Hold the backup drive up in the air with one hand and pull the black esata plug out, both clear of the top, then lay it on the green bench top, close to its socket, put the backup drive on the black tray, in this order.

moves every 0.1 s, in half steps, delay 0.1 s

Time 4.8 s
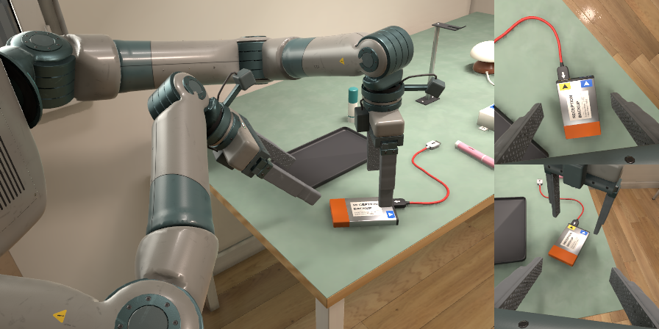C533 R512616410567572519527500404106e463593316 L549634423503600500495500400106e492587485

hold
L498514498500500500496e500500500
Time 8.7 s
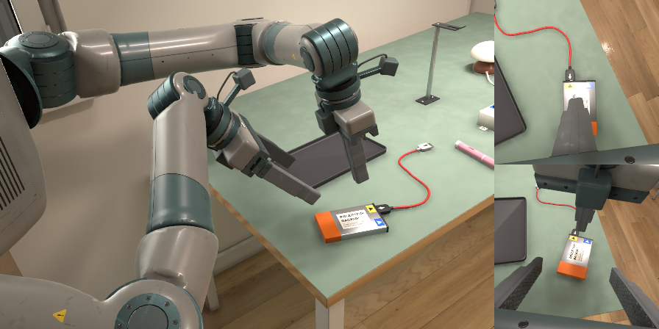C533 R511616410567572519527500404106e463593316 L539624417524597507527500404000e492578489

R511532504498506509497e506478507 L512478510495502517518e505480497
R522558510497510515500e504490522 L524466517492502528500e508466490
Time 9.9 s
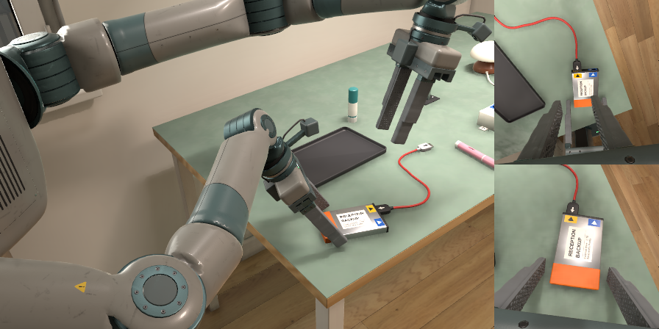C533 R526648414552585508515500401097e461598329 L553607426470595492524500403046e500556475

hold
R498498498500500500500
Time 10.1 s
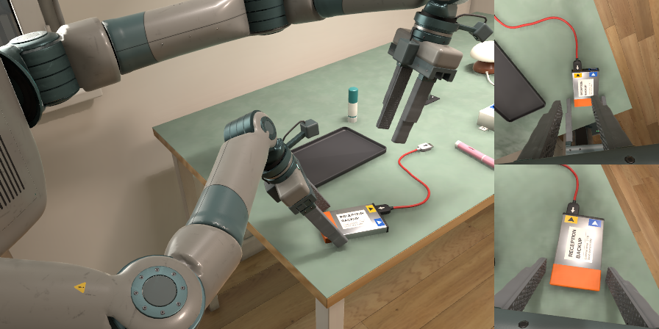C533 R526648414553585508515500401094e461598329 L553607426469595492524500403046e501555474

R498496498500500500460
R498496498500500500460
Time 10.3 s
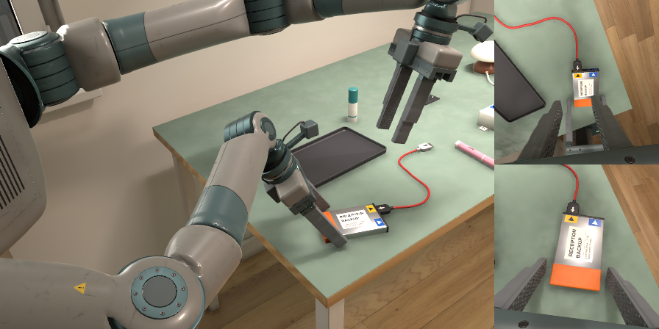C533 R526648414553585508515500401079e461599329 L553607426470595493524500403046e501555474

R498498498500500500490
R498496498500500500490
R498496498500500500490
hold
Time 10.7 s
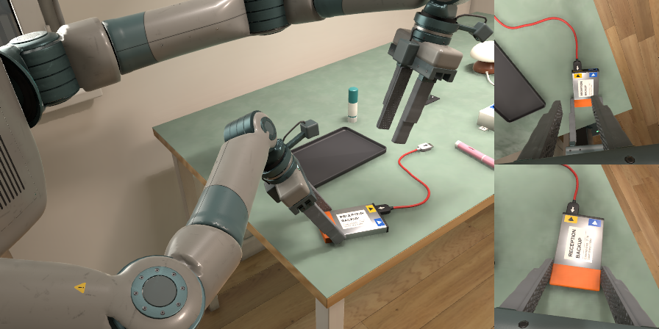C533 R526648414552585508515500401074e461598329 L553607426470595493524500403046e501555474

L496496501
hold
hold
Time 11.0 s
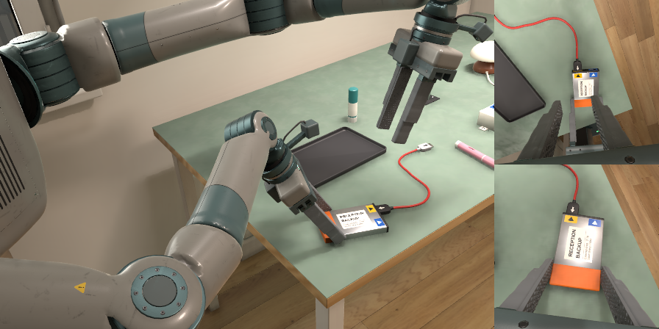C533 R526648414552585508515500401074e461598329 L553607426470595493524500403046e501555474

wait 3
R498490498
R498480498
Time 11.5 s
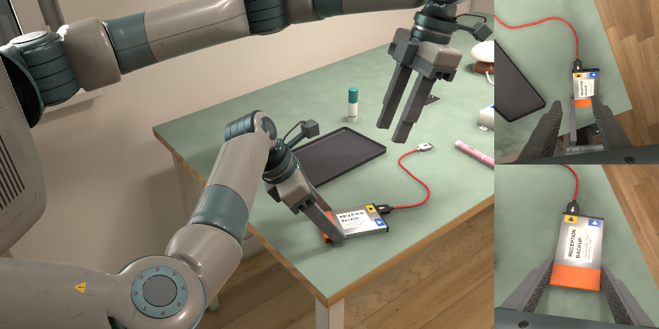C533 R526648414552585508515500401074e461598329 L553607427470595493524500403046e501555474

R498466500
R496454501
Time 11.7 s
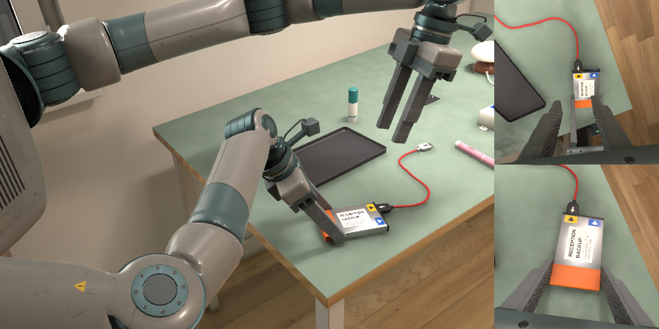C533 R526647414552585508515500401074e461598329 L553607427470595493524500403046e501555474

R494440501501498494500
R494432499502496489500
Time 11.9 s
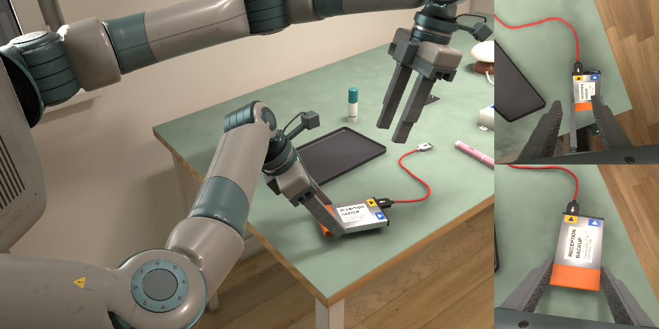C533 R526643414552585508515500401074e462596329 L553607427470595493524500403046e501555474

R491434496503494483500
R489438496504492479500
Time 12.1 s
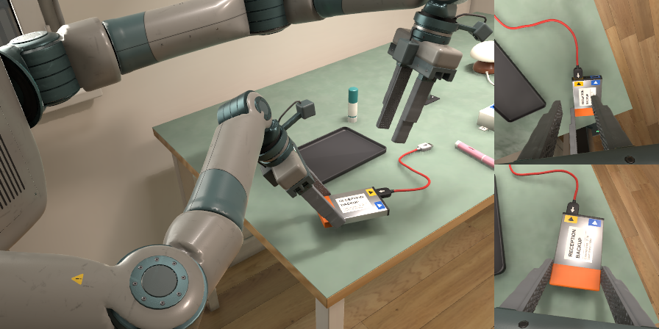C533 R526637415555583509517500401074e463594328 L553607427470595493524500403046e501555474

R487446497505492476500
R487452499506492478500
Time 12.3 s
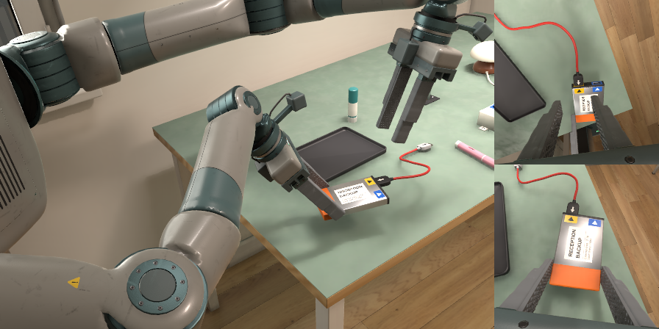C533 R525632414560579512519500402074e463592326 L553607427470595493524500403046e501555474

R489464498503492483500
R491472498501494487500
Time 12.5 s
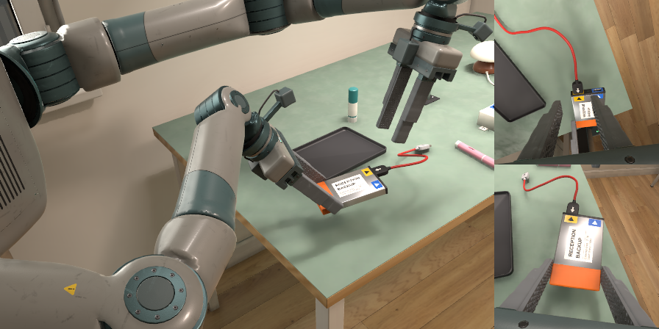C533 R524628414565575514521500402074e463592323 L553607427470595493524500403046e501555474

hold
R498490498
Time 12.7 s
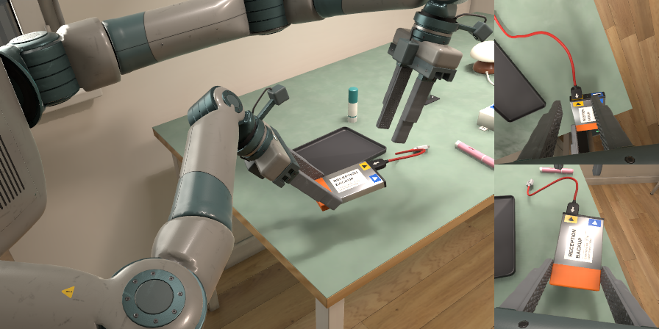C533 R523627414566573515523500403074e464591321 L553607427470595493524500403046e501555474

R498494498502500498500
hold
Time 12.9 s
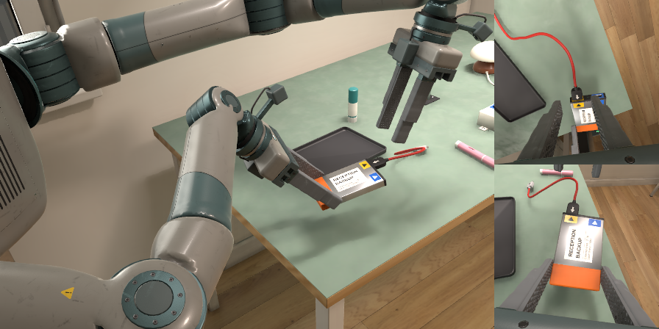C533 R523626414567573516523500403074e464591321 L553607427470595493524500403046e501555474

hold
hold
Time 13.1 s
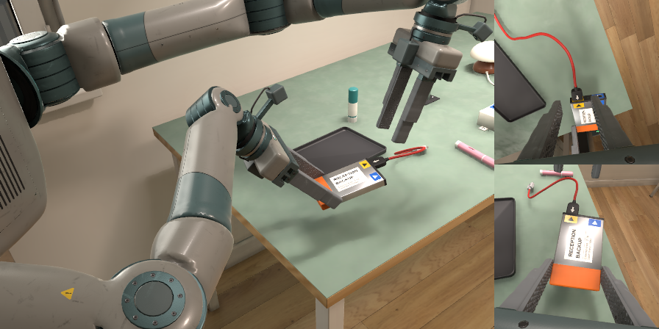C533 R523626414567572516523500403074e464591321 L553607427470595493524500403046e501555474

hold
L491512496e502500498
L487528495500502498496e497500507
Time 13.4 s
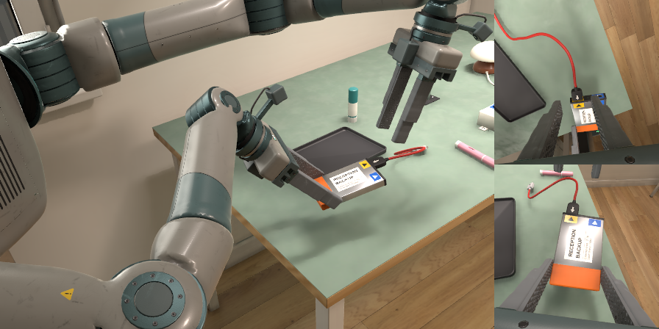C533 R523626414567572516523500403074e464591320 L553607427470595493524500403046e501555474

L480546494
L478554492
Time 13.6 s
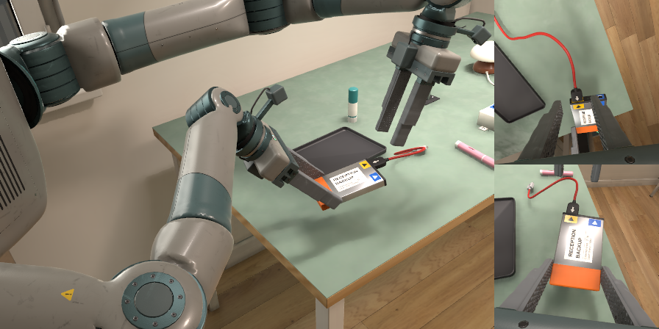C533 R523626414567572516523500403074e464591321 L553609426470595493523500403042e500555475

L478552494
L483540495
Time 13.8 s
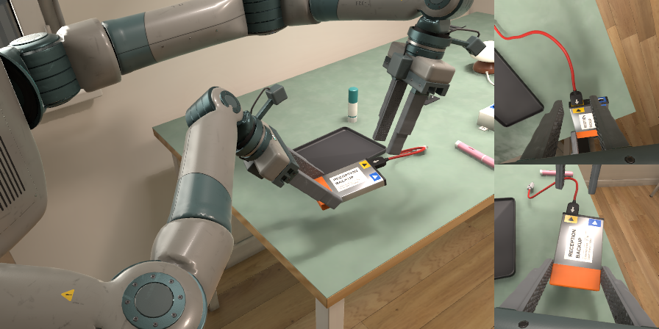C533 R523626414567572516523500403074e464591321 L551614426470595493523500403042e499556477

L487524497
L491512498
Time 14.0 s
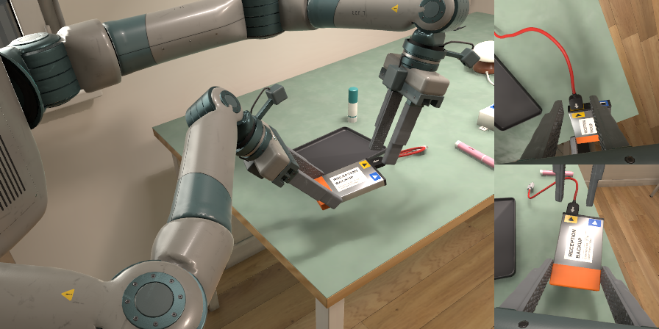C533 R523626414567572516523500403074e464591321 L550618425470595493523500403042e499558478

hold
hold
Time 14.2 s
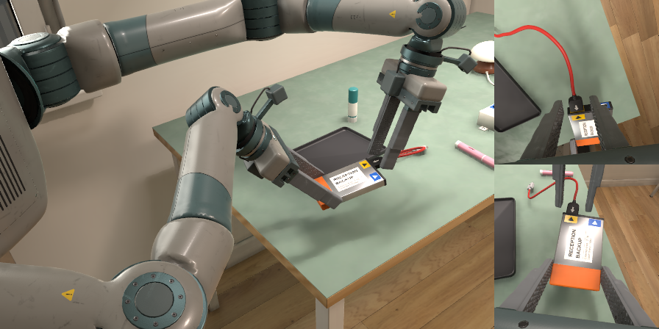C533 R523626414567572516523500403074e464591321 L549620425470595493523500403042e499559479

L498496498502500500460
L498496498502500500460
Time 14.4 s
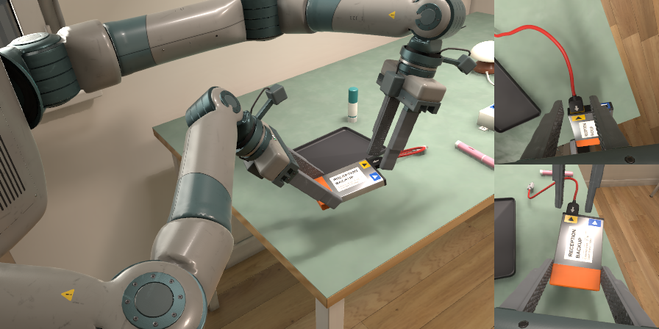C533 R523626414567572516523500403074e464591321 L549620425470595493523500403042e499559479

L498496498500500500460
hold
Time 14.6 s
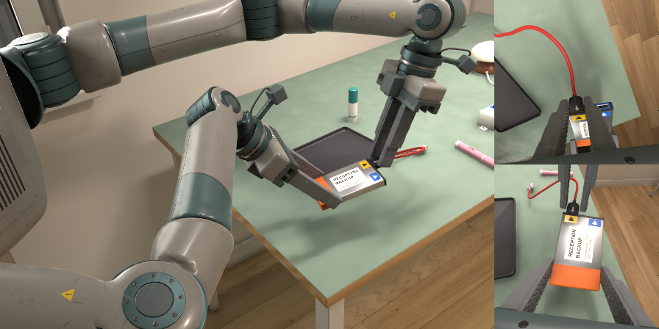C533 R523626414567572516523500403074e464591321 L549620425470595493523500403021e499559479

hold
hold
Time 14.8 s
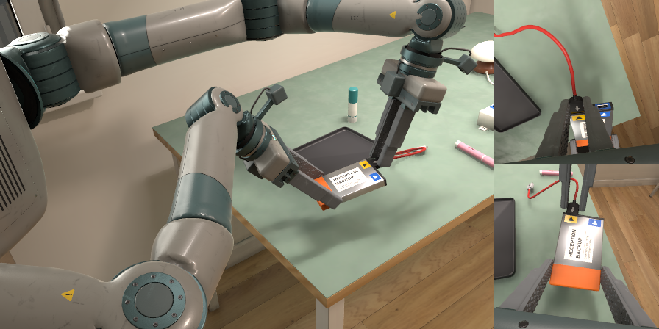C533 R523626414567572516523500403074e464592321 L549620425470595493523500403020e499559479

R496496499
R491498498 L500496500
R487498497 L504496499
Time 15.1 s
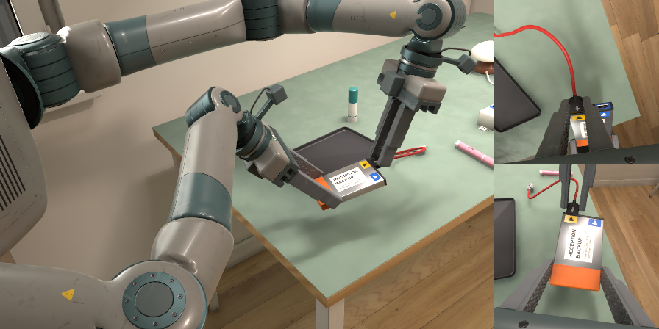C533 R523626414567572516523500403074e464591321 L549620425470595493523500403020e499559479

R481500496 L511494502
R472502494 L519494504
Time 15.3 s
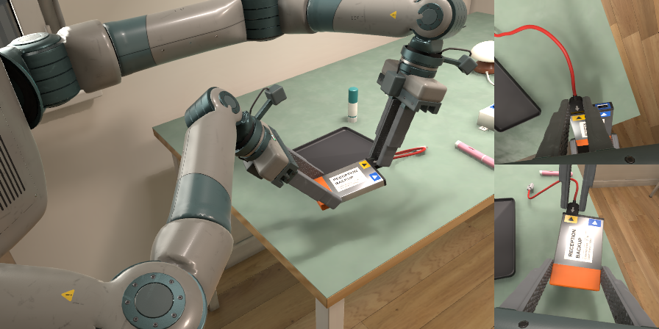C533 R523626414568572516523500403074e464592320 L549620425469595493523500403020e499559478

R460506492500498500500 L526490507
R453508491 L531488510
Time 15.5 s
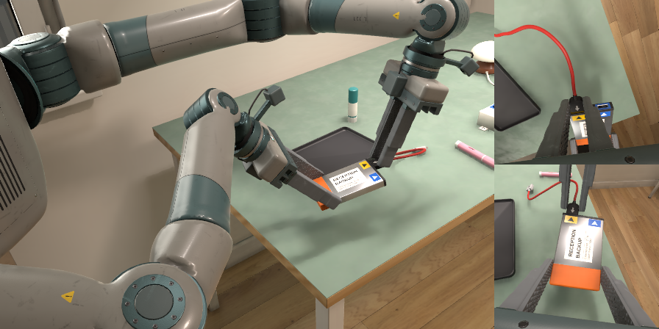C533 R523626413568571516522500403074e463592320 L549620425468594492522500403020e500560477

R465502491 L521490504
R478502494 L513494503502500498500
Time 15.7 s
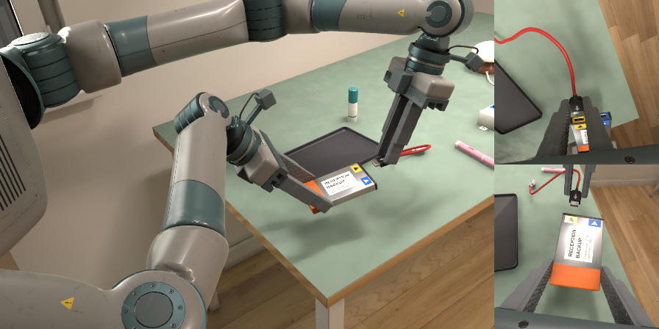C533 R519627413568572516523500403074e463593319 L552620426470595492523500403020e500559476

L504496501
hold
